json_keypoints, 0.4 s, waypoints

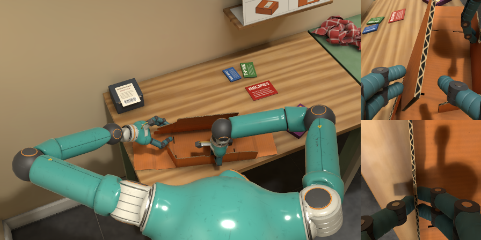R 417 24 59, 25 5 -97, 95 20 25, 0, tips 0 -13 144, 12 1 145, -12 1 145. L 452 211 135, 49 -70 -52, -87 -39 -29, 38, tips 0 29 145, 12 -26 146, -12 -28 147. Base. Camera -506 47 1364, 64 7 -77, 9 -100 -2
{"right": {"points": [386.9, 17.7, 174.9, 407.0, 22.1, 56.2, 426.0, 26.2, 61.3], "thumb": [0.0, -13.2, 143.7], "index": [11.5, 0.8, 145.3], "middle": [-11.5, 0.8, 145.4]}, "left": {"points": [392.5, 294.5, 197.1, 426.2, 199.1, 126.3, 477.0, 222.2, 143.5], "thumb": [0.0, 28.8, 145.4], "index": [11.5, -25.5, 146.2], "middle": [-11.5, -27.9, 146.5]}, "base": [0.0, 0.0, 0.000]}

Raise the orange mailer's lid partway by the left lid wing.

{"right": {"points": [444.2, 30.3, 169.7, 412.3, 23.4, 53.8, 431.5, 27.5, 50.0], "thumb": [0.0, 8.1, 133.3], "index": [11.5, -13.5, 137.2], "middle": [-11.5, -13.4, 137.3]}, "left": {"points": [478.1, 297.9, 214.6, 522.1, 201.3, 151.7, 564.2, 240.5, 147.4], "thumb": [0.0, 28.6, 145.6], "index": [11.5, -28.2, 146.3], "middle": [-11.5, -24.8, 146.5]}, "base": [-0.1, 0.2, 0.000]}
